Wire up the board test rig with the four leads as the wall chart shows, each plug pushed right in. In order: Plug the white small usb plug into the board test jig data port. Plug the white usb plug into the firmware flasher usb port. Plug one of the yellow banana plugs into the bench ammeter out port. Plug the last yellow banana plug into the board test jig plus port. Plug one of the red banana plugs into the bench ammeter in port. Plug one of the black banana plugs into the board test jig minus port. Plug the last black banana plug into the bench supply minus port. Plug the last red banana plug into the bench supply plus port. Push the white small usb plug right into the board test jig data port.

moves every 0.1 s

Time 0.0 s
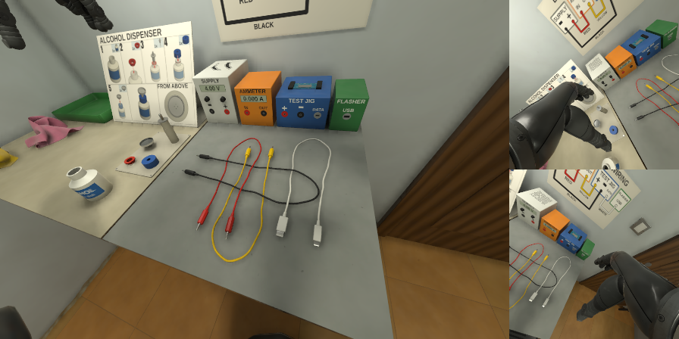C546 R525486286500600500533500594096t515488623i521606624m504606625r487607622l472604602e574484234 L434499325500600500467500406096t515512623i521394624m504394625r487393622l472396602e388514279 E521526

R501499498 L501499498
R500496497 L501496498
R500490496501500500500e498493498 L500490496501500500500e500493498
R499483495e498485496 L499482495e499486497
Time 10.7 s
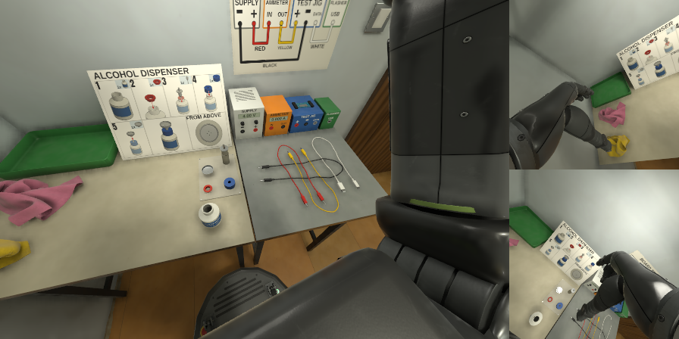C552 R462495325500600500459500591072t515488623i515605624m506544575r490540566l478539560e537492309 L369508290500600500541500409096t515512623i521394624m504394625r487393622l472396602e374524225 E476548

R498502497498498502500
R495505495496496503500
R492507492493494504500e501505505
R490509489490492506500e503507508
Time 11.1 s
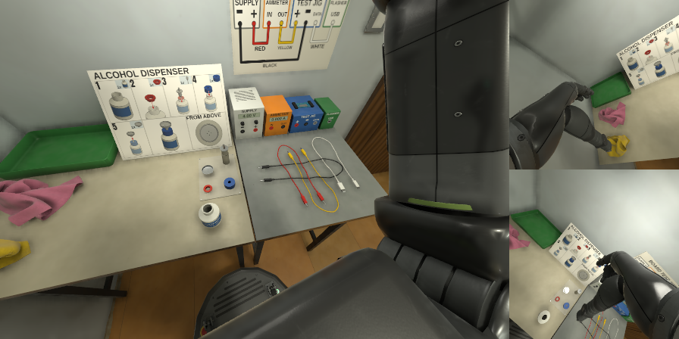C552 R459498323497600493454505588072t515488623i515605624m506544575r490540566l479539560e537493311 L369508290500600500541500409096t515512623i521394624m504394625r487393622l472396602e374524225 E476548

R489510486488491508500e504509510
R487510482486489510500e504512512
R487510478483488511500e504515514
R487507474480487513500e505517515
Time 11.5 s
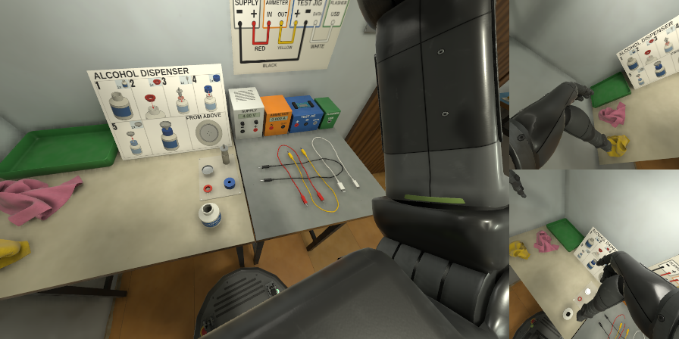C552 R453502314486595472440515579072t515488623i515605624m506544575r490540566l479539560e539497315 L369508290500600500541500409096t515512623i521394624m504394625r487393622l472396602e374524225 E476548

R488504470477487514500e506519516
R490500467473487515500e507521517
R494494464470488516500e508523518
R498488464467488517500e509527519
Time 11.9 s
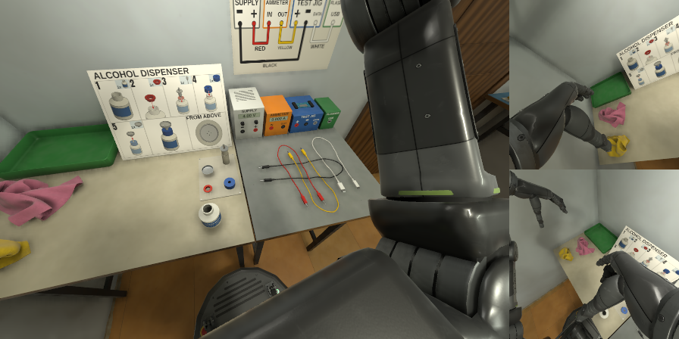C552 R448501300477574437424526559072t515488623i515605624m506544575r490540566l479539560e541505322 L369508290500600500541500409096t515512623i521394624m504394625r487393622l472396602e374524225 E476548

R504480464464488517500e509530519
R509472468460489517500e511531518
R516464473456490516500e513532517
R522457482453491515500e514534516
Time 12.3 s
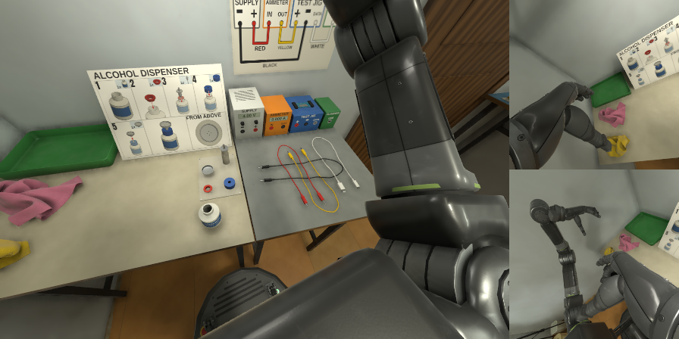C552 R452488287477525406411533531072t515488623i515605624m506544575r490540566l479539560e546517328 L369508290500600500541500409096t515512623i521394624m504394625r487393622l472396602e374524225 E476548

R528452493451492513500e515538515
R532449505448492511500e515538513
R536448518445492509500e517540511
R539450532443492507500e518541509
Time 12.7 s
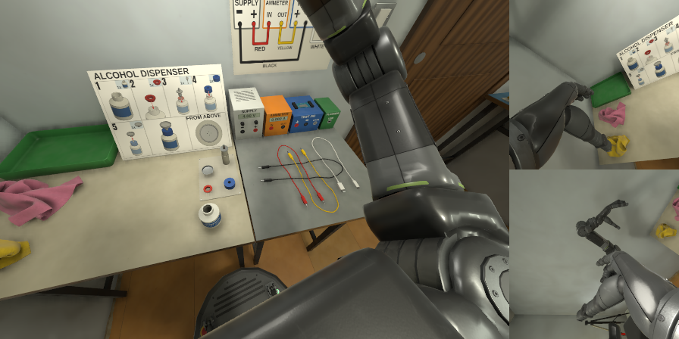C552 R464466290487456411405530499072t515488623i515605624m506544575r490540566l479539560e552531334 L369508290500600500541500409096t515512623i521394624m504394625r487393622l472396602e373524225 E476548

R540457546441492505500e518543507
R539467558440492502500e517545505
R536479568439491499500e517545502
R532495574438490496500e518545499
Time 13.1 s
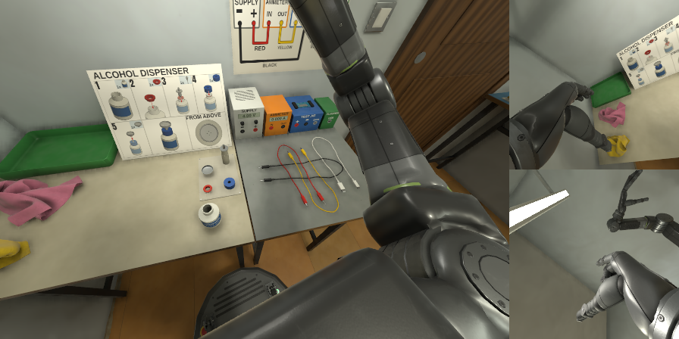C552 R477452312494409460406518472072t515488623i515605624m506544575r490540566l479539560e559547335 L369508290500600500541500409096t515512623i521394624m504394625r487393622l472396602e373524225 E476548

R527513576439490493500
R522531575441490490500
R518548572442490488500
R516563567443490487500e522541488
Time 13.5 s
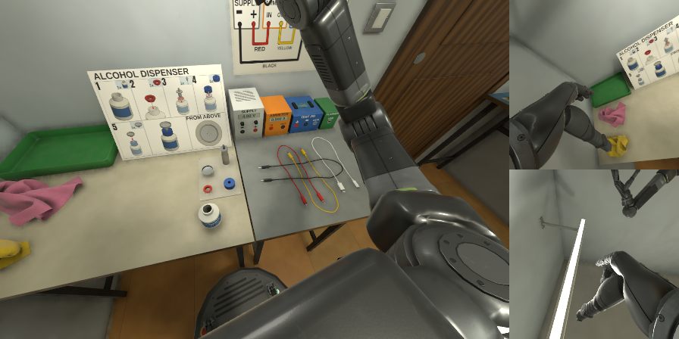C552 R485466348479413545413496451072t515488623i515605624m506544575r490540566l479539560e568563333 L369508290500600500541500409096t515512623i521394624m504394625r487393622l472396602e373524225 E476548

R516577560444491485500e523541485
R517590550446492483500e525539482
R522600542447494482500e530534478
R529606532448496481500e533530475
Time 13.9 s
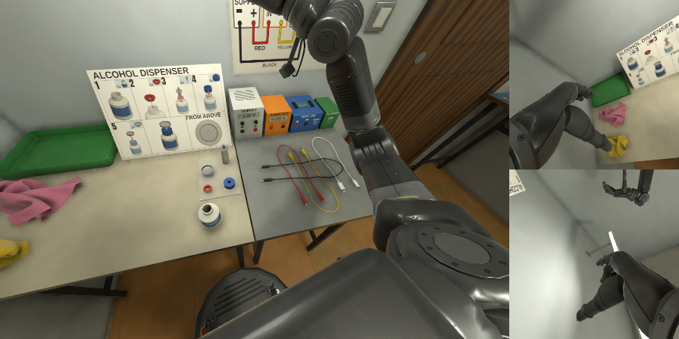C552 R491505369458471586415480452072t515488623i515605624m506544575r490540566l479539560e579578326 L369508290500600500541500409096t515512623i521394624m504394625r487393622l472396602e373524225 E476548

R536606522449497481500e535524472
R542603511451499482500e535518471
R547596502454500482500e535512471
R551587494457501483500e534507471
